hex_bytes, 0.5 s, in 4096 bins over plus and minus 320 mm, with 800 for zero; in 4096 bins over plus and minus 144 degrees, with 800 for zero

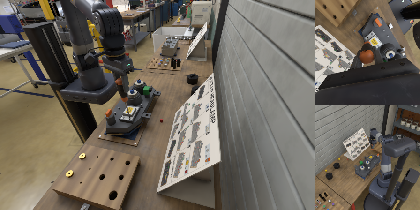R -145 300 490, 0 100 0, -78 0 62, 32. Base. Camera 1417, -2 63 78, 100 3 0

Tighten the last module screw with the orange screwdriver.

7FC7F08008007FE487FFF800800800
